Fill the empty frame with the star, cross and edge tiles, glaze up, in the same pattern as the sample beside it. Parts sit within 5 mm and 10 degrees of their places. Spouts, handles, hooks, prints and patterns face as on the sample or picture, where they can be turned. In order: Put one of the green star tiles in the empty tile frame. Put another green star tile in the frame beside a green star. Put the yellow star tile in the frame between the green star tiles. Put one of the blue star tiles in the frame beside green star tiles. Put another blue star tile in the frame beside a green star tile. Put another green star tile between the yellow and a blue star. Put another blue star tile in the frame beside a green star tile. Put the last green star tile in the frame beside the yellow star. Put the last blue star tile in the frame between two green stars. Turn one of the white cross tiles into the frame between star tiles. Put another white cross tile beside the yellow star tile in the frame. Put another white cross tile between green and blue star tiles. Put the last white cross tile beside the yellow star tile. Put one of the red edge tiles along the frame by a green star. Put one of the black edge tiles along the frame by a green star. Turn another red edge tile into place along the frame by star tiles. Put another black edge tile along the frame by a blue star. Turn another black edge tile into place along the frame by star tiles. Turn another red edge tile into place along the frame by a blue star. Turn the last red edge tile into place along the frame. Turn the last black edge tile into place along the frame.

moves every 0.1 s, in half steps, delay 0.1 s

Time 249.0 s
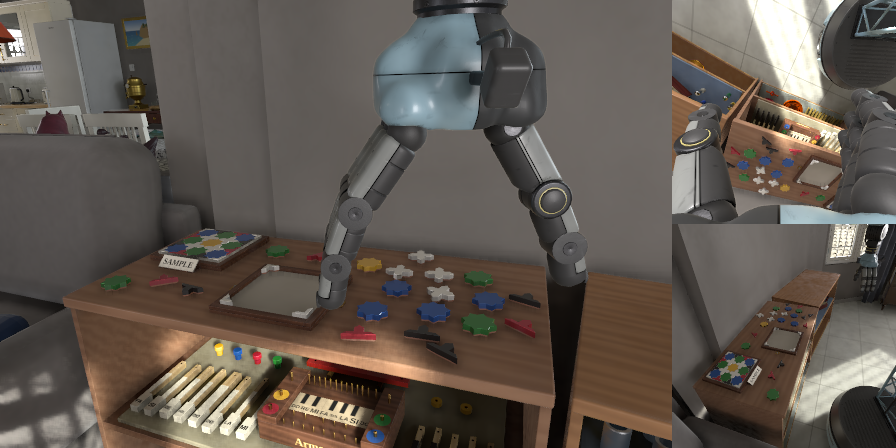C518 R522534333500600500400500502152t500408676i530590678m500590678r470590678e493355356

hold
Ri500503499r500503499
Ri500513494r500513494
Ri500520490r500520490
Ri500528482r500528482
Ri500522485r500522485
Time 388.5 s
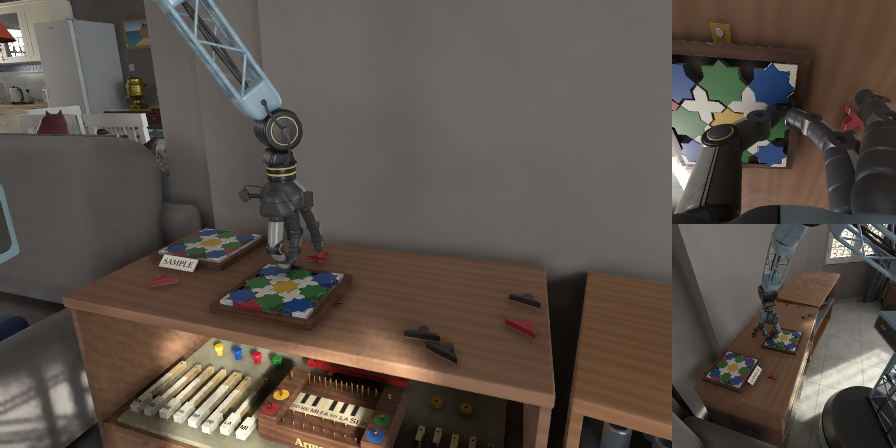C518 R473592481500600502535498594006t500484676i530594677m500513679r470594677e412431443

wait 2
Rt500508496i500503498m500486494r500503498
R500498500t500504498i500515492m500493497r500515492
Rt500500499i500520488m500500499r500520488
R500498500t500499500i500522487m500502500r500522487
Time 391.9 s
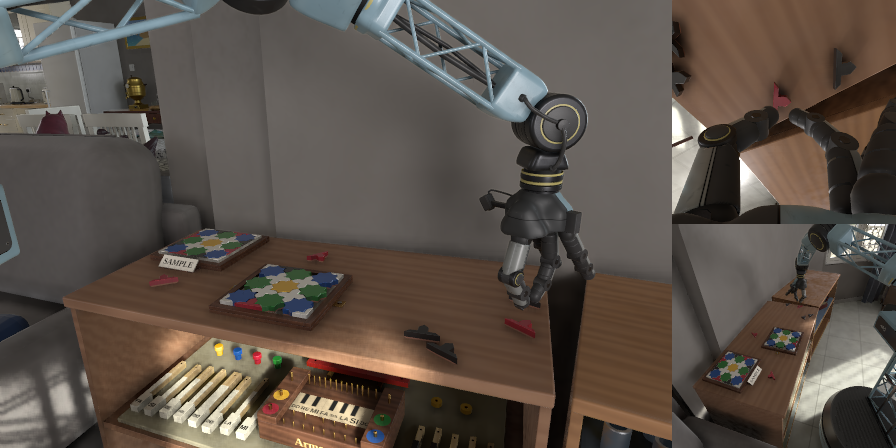C518 R578587421500600500582500557012t500481676i530623659m500516678r470623659e478460415

R500502500
R500510502500502500500
R500522500500504500500
R500532500500506500500
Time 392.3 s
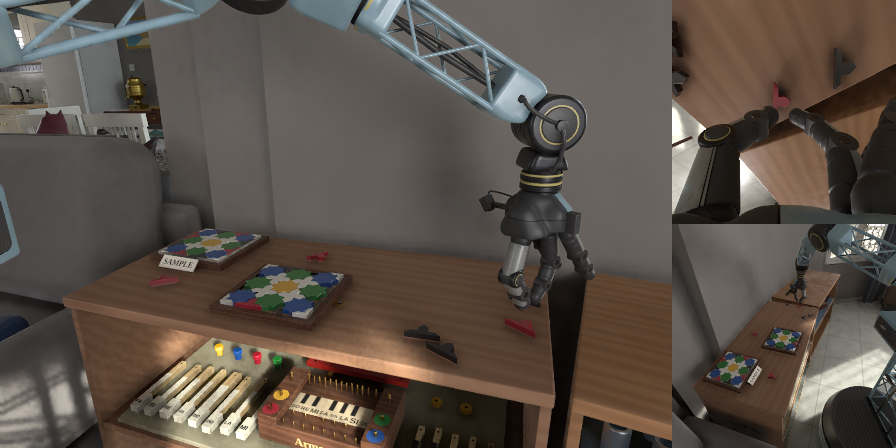C518 R578588421500600500583500556012t500481676i530623659m500516678r470623659e478461415

R500534500
R498528500
R500520500t500502500i500502498m500497500r500502498
R500510500t500505500m500494500
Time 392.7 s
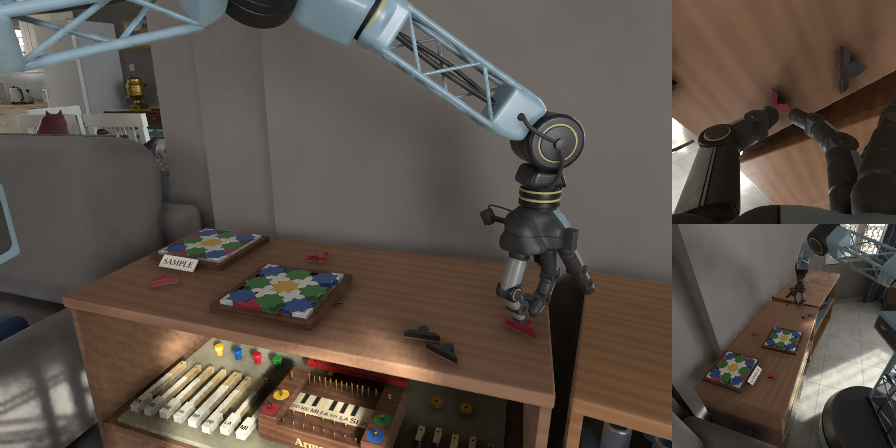C518 R578595421500600500584500554012t500481676i530623659m500516678r470623659e479465415

R500504500
Rt500505500m500494499
Rt500501500m500497499
Rt500504498i500501499m500492496r500501499
Rt500507496i500497502m500487494r500497502
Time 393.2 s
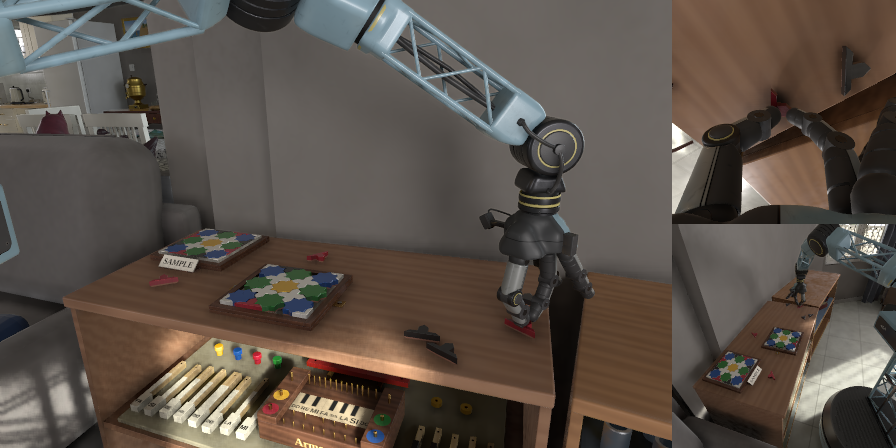C518 R579595421500600500584500554006t500484676i530622660m500513679r470622660e480465415

Rt500509496i500493505m500485493r500493505
R500490500i500492506r500492506
R496478500500498500500i500495504r500495504
R484464505500490500500i500498501r500498501
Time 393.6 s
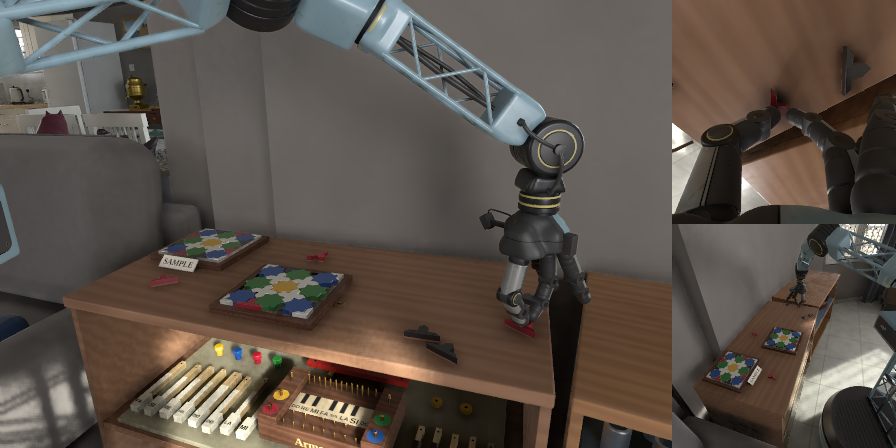C518 R579594421500600500584500554006t500484676i530610669m500513679r470610669e479464415

R466458508500478500500e471454514
R441462516500460500500i500499500r500499500e459438519
R415472522498442500500i500495503r500495503e449424517
R394486529498428500500i500493504r500493504e447418512
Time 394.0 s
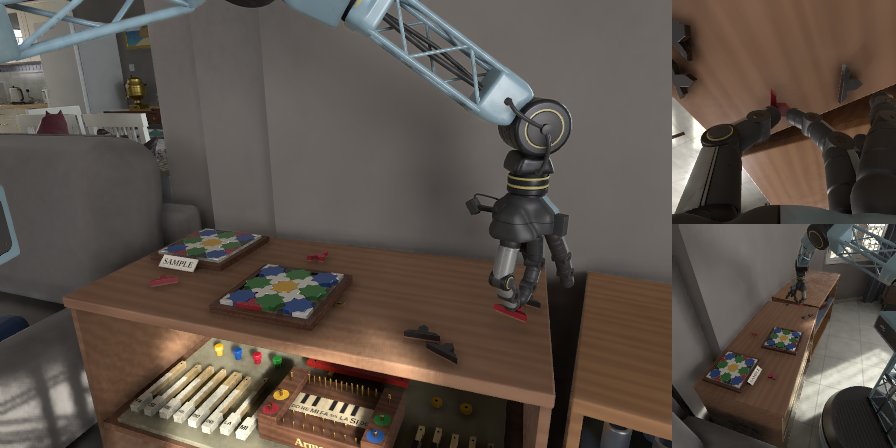C518 R570587424500600501571499571006t500484676i530608670m500513679r470608670e471451418

R382496532498420500500e446420508
R376500532498416500500e448424501
R374498532498414502500i500496502r500496502e450430497
R376498532498414502500e453436493
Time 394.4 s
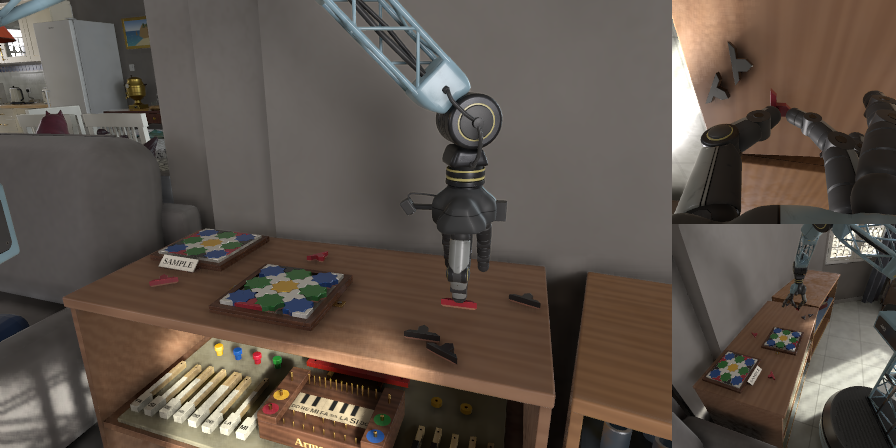C518 R545586430501600500520500598006t500484676i530602673m500513679r470602673e460435418

R378498534500416502500e457440491
R378500532500416502500i500497501r500497501
R376500532498416502500
R376502532498416500500
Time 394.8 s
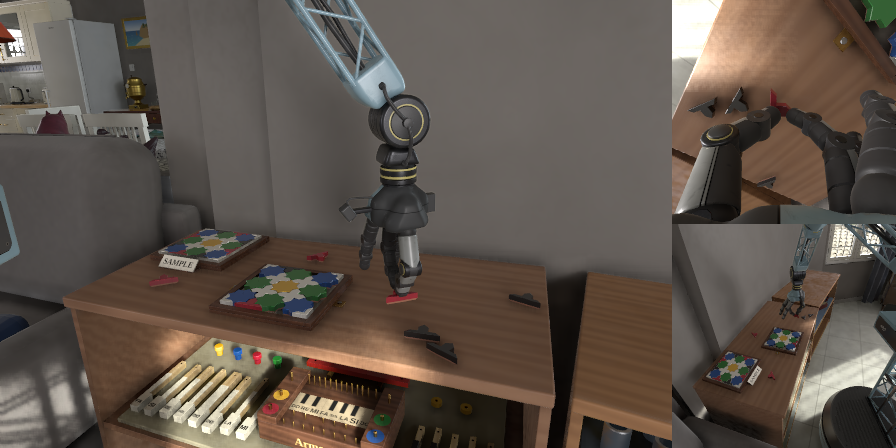C518 R520586437500600500460500592006t500484676i530598675m500513679r470598675e452423416

R378504532500418500500i500497501r500497501
R388506530500424502500
R404508526500432502500
R427510521500450502500
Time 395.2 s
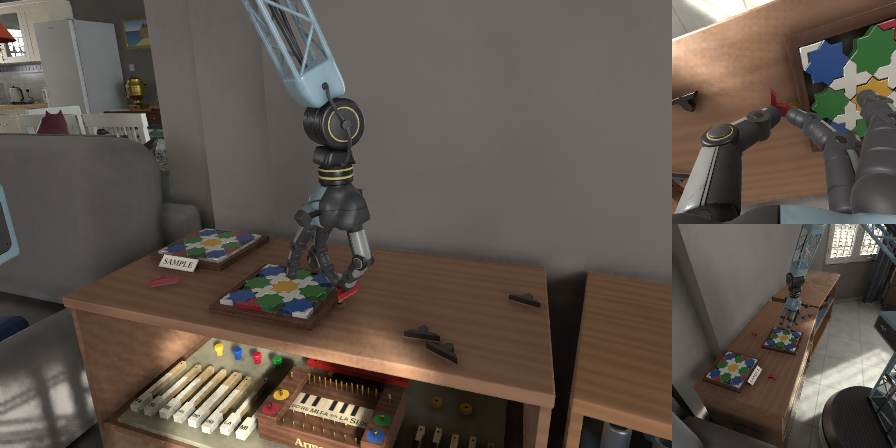C518 R495587443500600500416500555006t500484676i530595676m500513679r470595676e446416414

R453508511500468500500e485496509
R476504506500484500500e491500509
hold
R500500498500502502500
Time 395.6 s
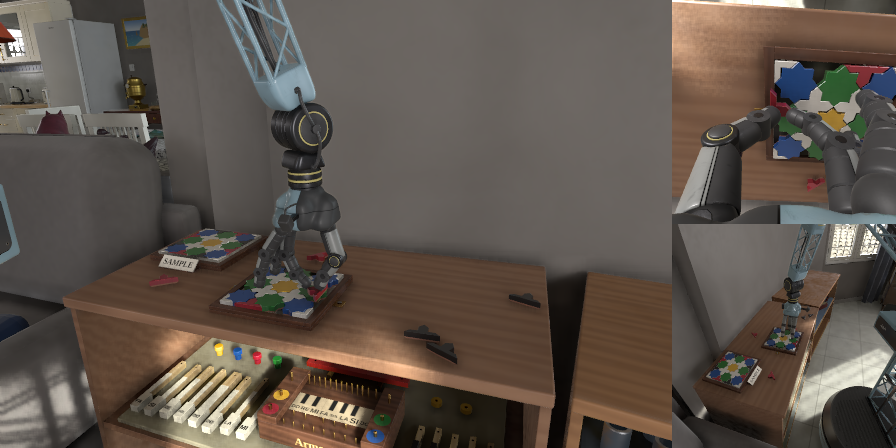C518 R487588446501600500406501535006t500484676i530595676m500513679r470595676e444415415

hold
R500502500
R500504500500500502500
R498508498500502504500
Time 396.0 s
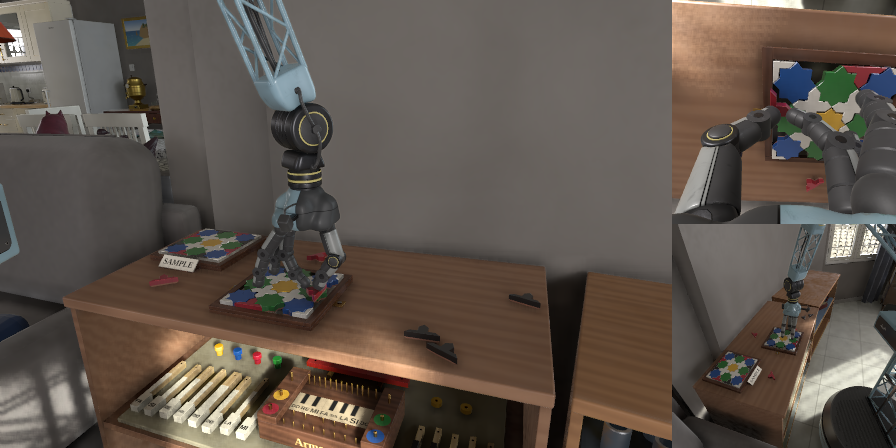C518 R487588446499600500407499536006t500484676i530595676m500513679r470595676e445416415

R500510498
R500510500
R500510500
R500510500
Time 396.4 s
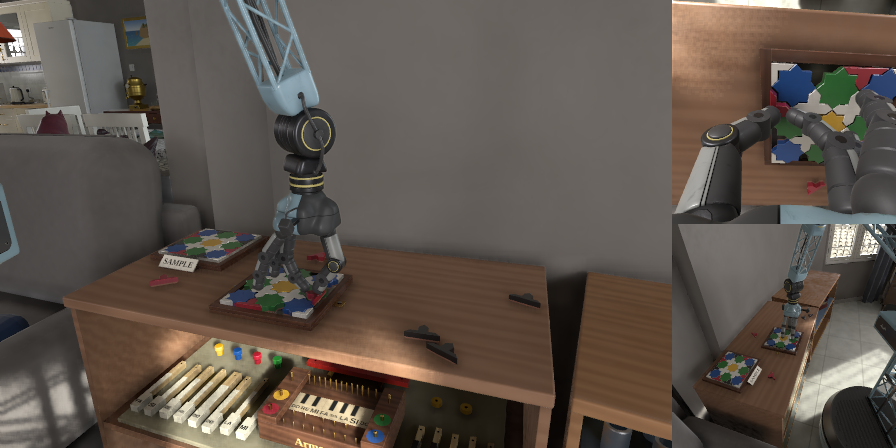C518 R487591446498600500407498537006t500484676i530595676m500513679r470595676e447417415

R500510500
R500508500
R500506500
hold
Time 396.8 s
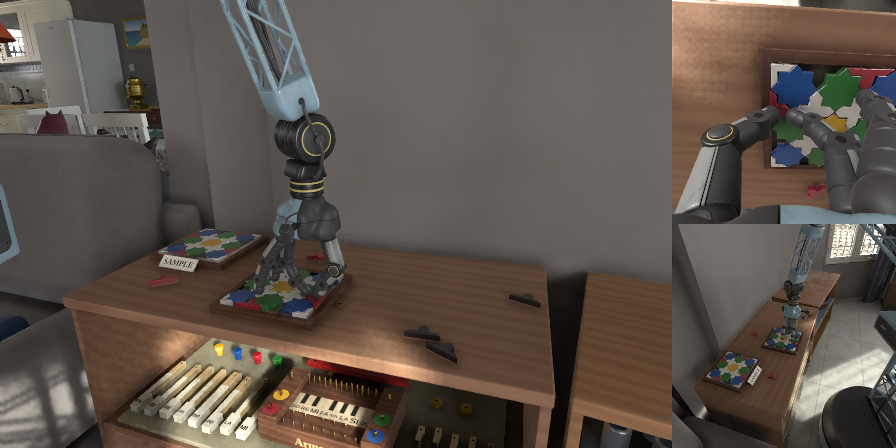C518 R487592445498600500407498537006t500484676i530595676m500513679r470595676e448419416

hold
hold
Rt500508497i500503499m500487494r500503499
R500498500t500504498i500514493m500493496r500514493
Rt500500499i500522488m500500499r500522488
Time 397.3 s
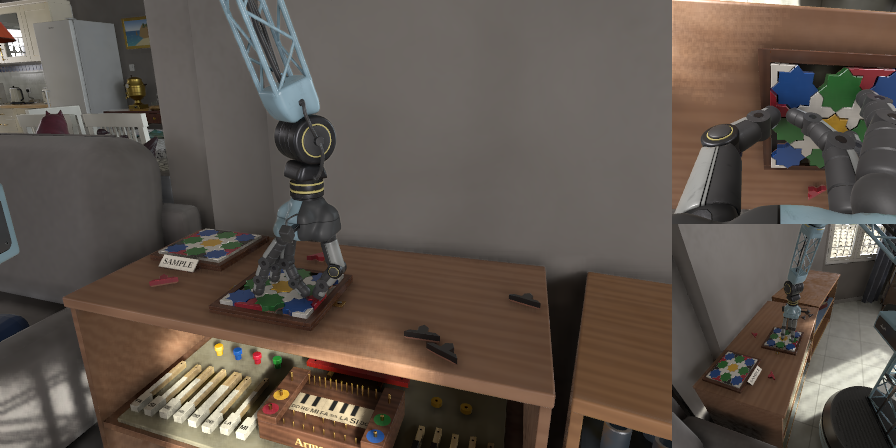C518 R487592446498600500407498537006t500483676i530602673m500513678r470602673e448419416

R500496500t500499500i500521487m500502500r500521487
R498492500i500514489m500503500r500514489
R500484498
R510474493500508498500i500505496r500505496
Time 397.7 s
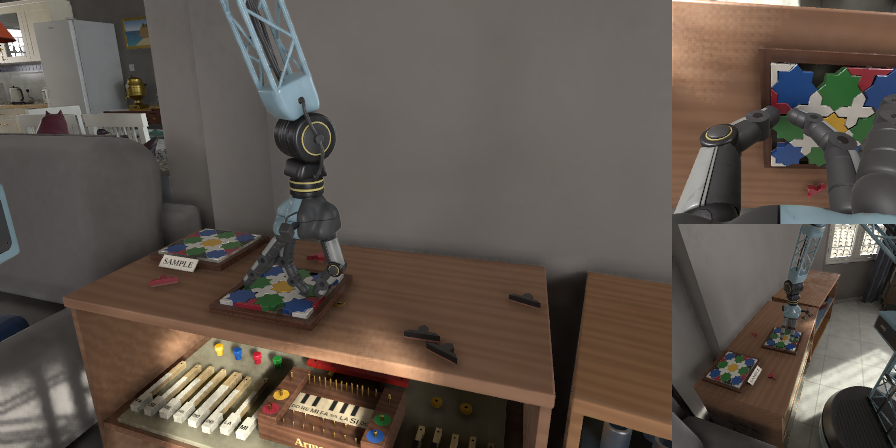C518 R487591445498600500407498537009t500483676i530617664m500515678r470617664e447417415

R525468488500520498500t500498500m500502500
R545472477500538498500
R564480468498554498500i500505496m500501500r500505496
R579486459498568500500i500504496r500504496
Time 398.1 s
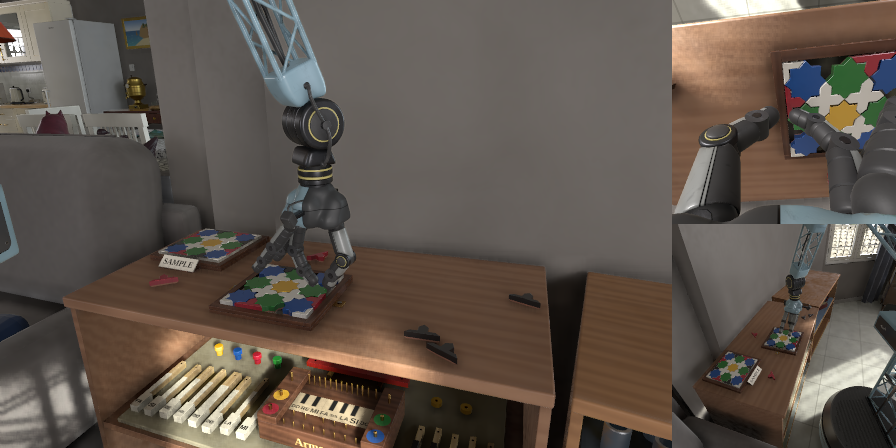C518 R495585441500600500419500559012t500481676i530621660m500517678r470621660e446415413

R587492456500574500500e516516503
R591496452500578500500
R589500452500578500500
R591500454500578500500
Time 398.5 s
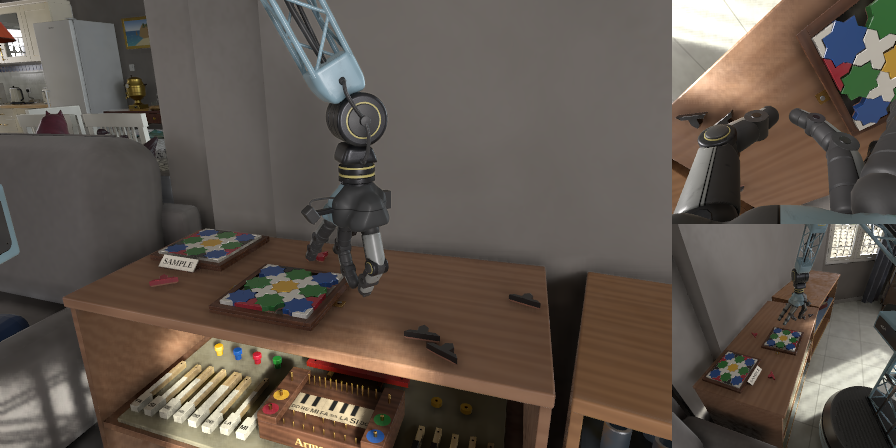C518 R513584432499600500463500593012t500481676i530624657m500517678r470624657e451419414

R591504452500576498500
R583506458500570498500
R572510461500560500500e525540512
R554508470500544500500e519534511
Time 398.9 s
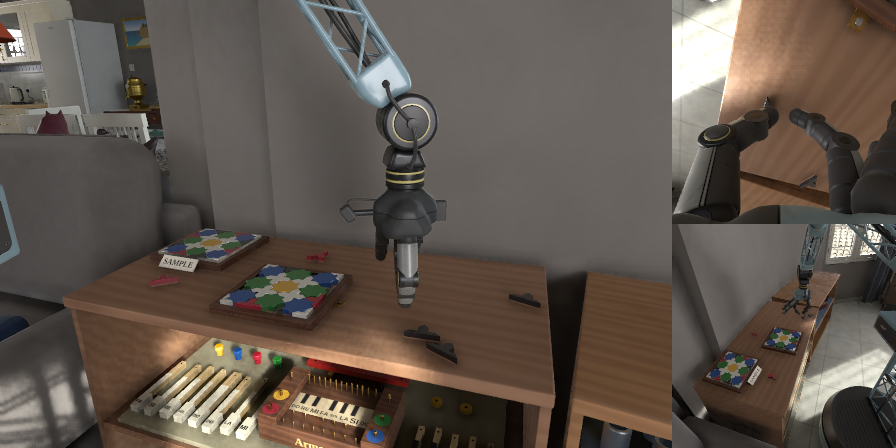C518 R531585423499600500513500599012t500481676i530625657m500517678r470625657e457427415

R535508482500530498500e513522507
R515504491500514498500e506510504
Re502502502
R500500502
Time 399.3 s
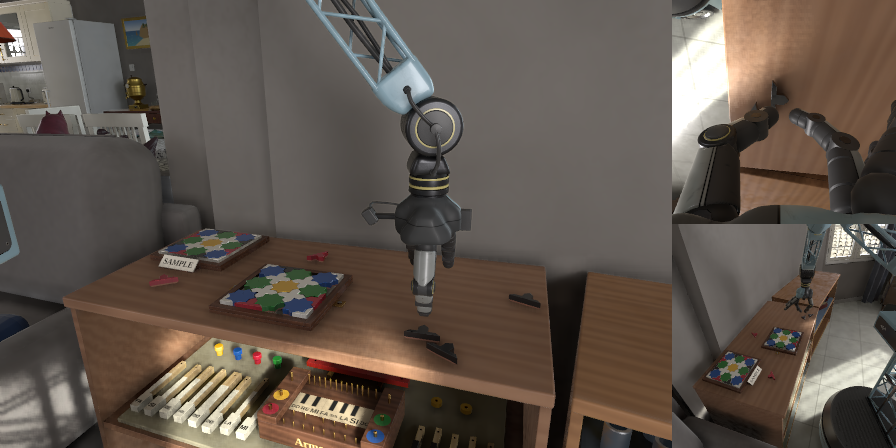C518 R535587420500600500527500596012t500481676i530624657m500517678r470624657e459430416

hold
R498502500500500500500
R496512498500506500500
R496522496500510500500
R496532496500508500500
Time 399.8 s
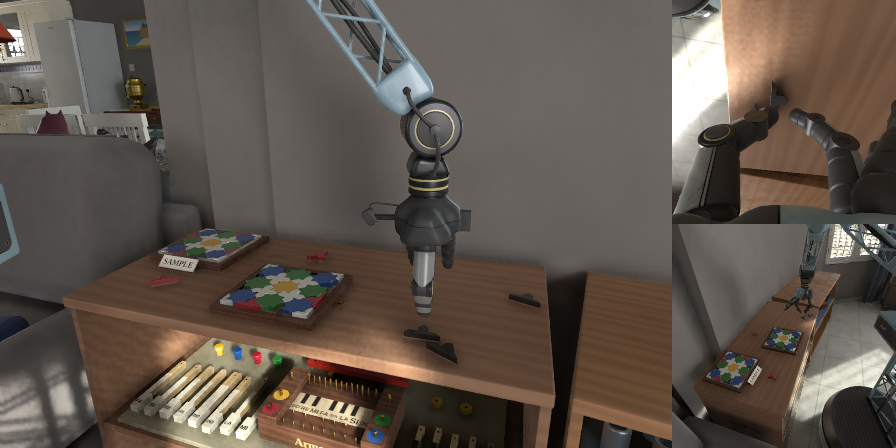C518 R535588420500600500529500596012t500481676i530624657m500517678r470625657e460431417

R496534498500504500500
R498528498500502500500
R500518500t500502500m500498500
R500510500t500505500m500495500
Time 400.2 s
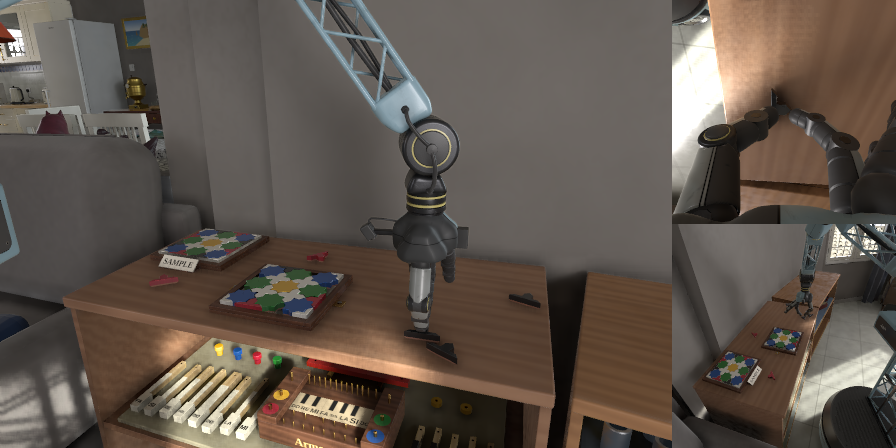C518 R534594419500600500532500595012t500481676i530624657m500517678r470624657e462435417

R500506500
Rt500505500m500495500
Rt500502500m500499500
Rt500503499i500499501m500494498r500499501
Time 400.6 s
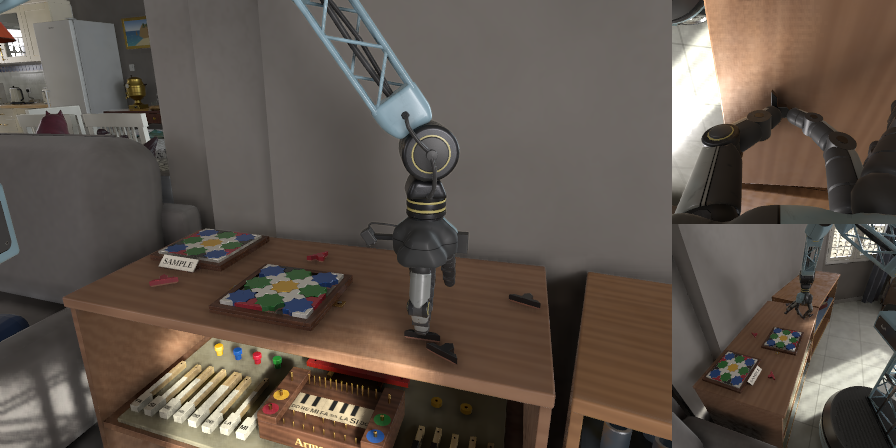C518 R534595419500600500532500595006t500485676i530624657m500514679r470624657e462435417

Rt500506497i500494505m500489495r500494505
R500500500t500508496i500493506m500485493r500493506
R500490500i500492506r500492506
R498478500i500492506r500492506
R486464505i500492506m500486494r500492506
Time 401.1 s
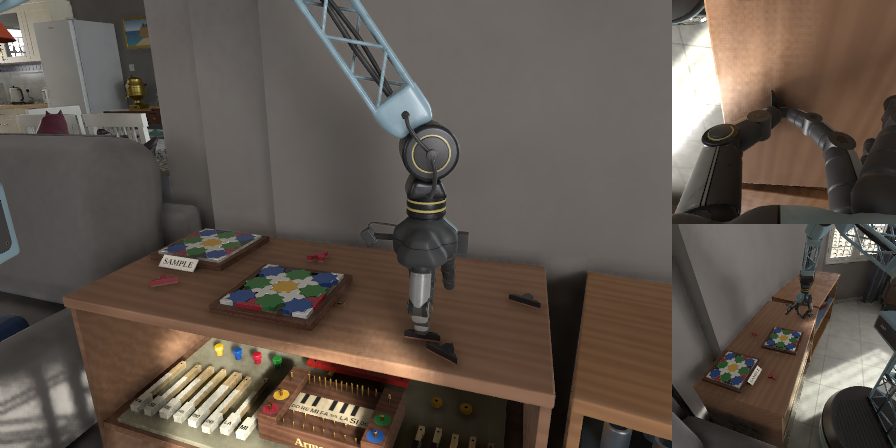C518 R534593419500600500532500595006t500484676i530616664m500513678r470616664e461434417

R469460510500502500500i500492505r500492505
R443464518i500492505r500492505
R419474523498502500500i500492505r500492505
R400486531498502500500i500492505r500492505e433462522
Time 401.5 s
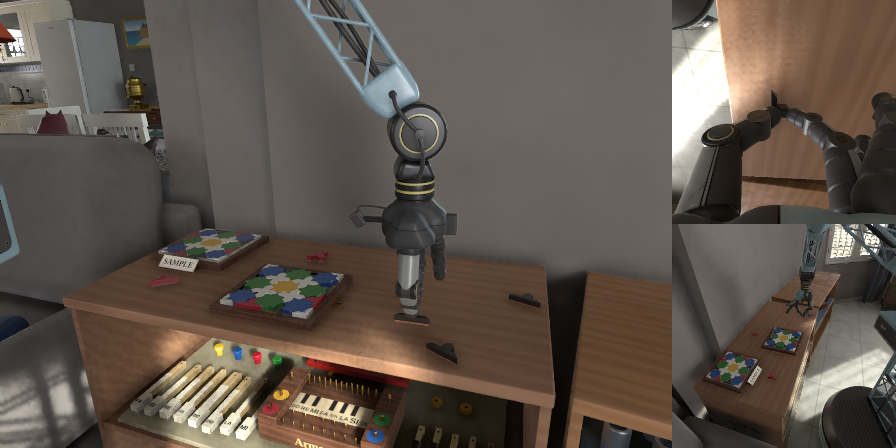C518 R526587422500600500533500594006t500484676i530608669m500513678r470608669e453425418

R388494535500504500500i500492505r500492505e429468525
R384500536i500491504r500491504
R384500536
R384502536498502502500
